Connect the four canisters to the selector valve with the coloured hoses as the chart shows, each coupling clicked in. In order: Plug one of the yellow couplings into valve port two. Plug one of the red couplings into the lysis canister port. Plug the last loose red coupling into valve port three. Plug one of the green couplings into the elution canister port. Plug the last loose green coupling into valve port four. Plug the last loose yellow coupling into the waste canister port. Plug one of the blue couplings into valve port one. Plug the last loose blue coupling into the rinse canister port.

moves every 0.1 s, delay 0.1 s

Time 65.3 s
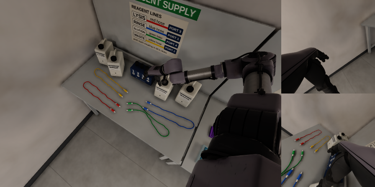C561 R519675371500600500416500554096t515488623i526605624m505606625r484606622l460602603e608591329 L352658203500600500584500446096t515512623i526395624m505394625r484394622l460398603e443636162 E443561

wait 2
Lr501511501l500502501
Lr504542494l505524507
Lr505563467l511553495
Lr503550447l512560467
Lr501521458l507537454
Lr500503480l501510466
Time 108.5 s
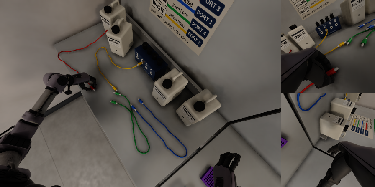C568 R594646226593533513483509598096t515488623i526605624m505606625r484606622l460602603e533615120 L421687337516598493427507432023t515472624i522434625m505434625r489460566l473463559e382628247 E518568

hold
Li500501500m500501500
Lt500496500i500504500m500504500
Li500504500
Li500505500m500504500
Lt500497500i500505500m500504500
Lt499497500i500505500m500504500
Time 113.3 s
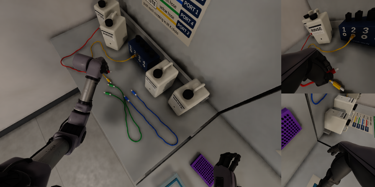C568 R594646226593533513483509598096t515488623i526605624m505606625r484606622l460602603e533615120 L447671358522597489510486401008t515465623i521443625m505442625r488457556l472460551e427643261 E518568

hold
hold
hold
L509500502499494500500
L520499505497488500500
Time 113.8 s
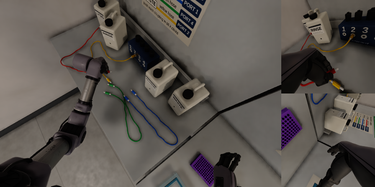C568 R594646226593533513483509598096t515488623i526605624m505606625r484606622l460602603e533615120 L447671358522597489512486402008t515465623i521443625m505442625r488457556l472460551e430643262 E518568

L534500511496483500500
L544502516495480501500
L550503518495479501500
L549503518496481501500
L541505517497485501500
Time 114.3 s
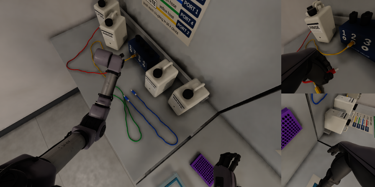C568 R594646226593533513483509598096t515488623i526605624m505606625r484606622l460602603e533615120 L469672365526596489544478413008t515465623i521443625m505442625r488457556l472460551e457636271 E518568

L532506514498489500500
L520505510499494500500
L510503505
hold
hold
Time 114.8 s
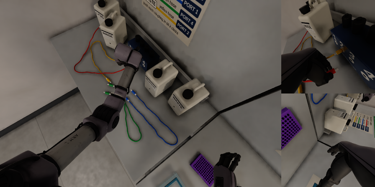C568 R594646226593533513483509598096t515488623i526605624m505606625r484606622l460602603e533615120 L481675371527596490555476420008t515465623i521443625m505442625r488457556l472460551e465630276 E518568

hold
L507501506502499497500
L515501512504499495500
L519500514503499495500
L518499512502499497500
